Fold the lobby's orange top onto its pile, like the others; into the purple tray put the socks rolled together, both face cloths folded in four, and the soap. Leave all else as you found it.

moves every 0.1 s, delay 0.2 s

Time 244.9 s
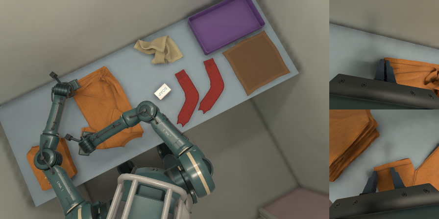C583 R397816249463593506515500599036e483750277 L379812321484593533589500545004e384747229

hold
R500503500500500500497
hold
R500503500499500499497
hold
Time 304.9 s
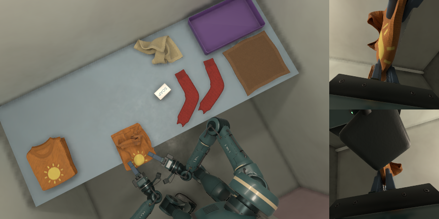C583 R480816235412503547497400502009e562775264 L455815222440503580501600497013e448769132

hold
R499499500 L500500499
L500500499
R500499500
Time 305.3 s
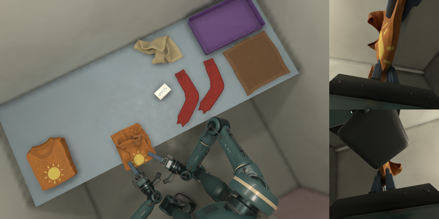C583 R480815235412503547497400502009e562775264 L455814222440503580502600497013e448769131

L500500500
hold
R500499500
L500499499
hold
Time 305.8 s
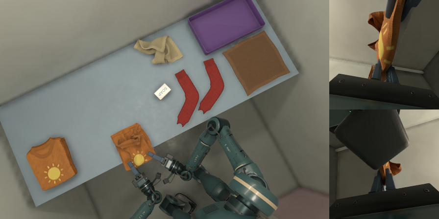C583 R480815235412503547497400502009e562775264 L455814222440504580502600497013e448769131

hold
R500499500
L500499500
hold
hold
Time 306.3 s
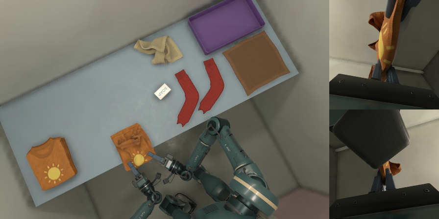C583 R480814235412503547497400502009e562775264 L455814222440504580502600497013e448768131

hold
hold
R500492500498500499500e499493504 L499493500498500499500
R500484501496500498500e500487508 L499485501496500498500
R499477502494500497500 L499476502495500497500
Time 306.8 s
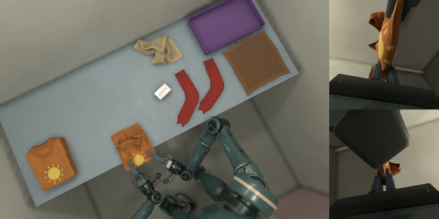C583 R480813235412504547497400503009e561774265 L455813222440505580502600496013e447767131

R499472503493500496500 L498472502493500496500
R498469504493500496500 L497469504492500496500e489473497
R497469505493500497500 L496469505493500496500e490471500
R495470506493499497500 L495470506493500496500
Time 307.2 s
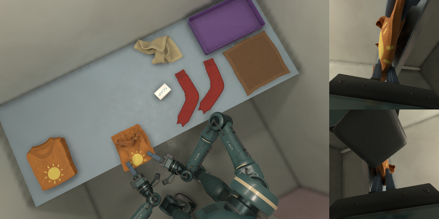C583 R480802236413514546491401513009e564766270 L454801223441516579508599486013e443758129

R494470507493499496500e504475511 L493470507492500496500
R494471508493500496500e503474510 L492471508492499496500
R493471509493500496500 L492471509493500497500
R492472510493500496500 L492472509493500497500
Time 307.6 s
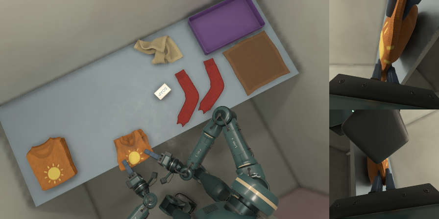C583 R477789239413523544486404524009e565756274 L451788226442528576513596475013e440745129

R491472510494500497500 L490472510494500497500
R490472510495500497500 L489472510494499497500
R489473511494500497500 L487473511494499497500
R487474512494500497500e502476504 L487474512493500496500e502472503
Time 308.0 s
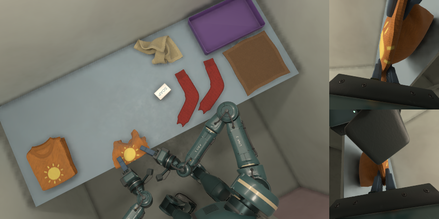C583 R473776243415532541481407533009e567747277 L448776230444538573518592466013e439734129

R486475512494500496500 L485475512494500496500e502473502
R485476513495500497500 L484476512495500497500e503477503
R484478513496500498500 L483477513495500498500
R484480513497500498500 L483479513496500498500
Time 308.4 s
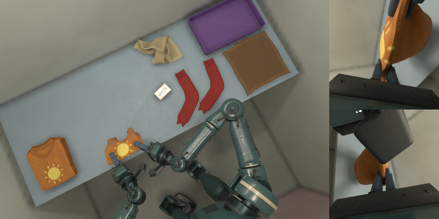C583 R467765249416539538477412541009e567737278 L441765236446547570522588458012e440723131

R485484511497500498500 L484483511497500499500
R487488508497500498500 L486488509498500499500
R490491506 L489491507498500499500
R495495504 L494495503
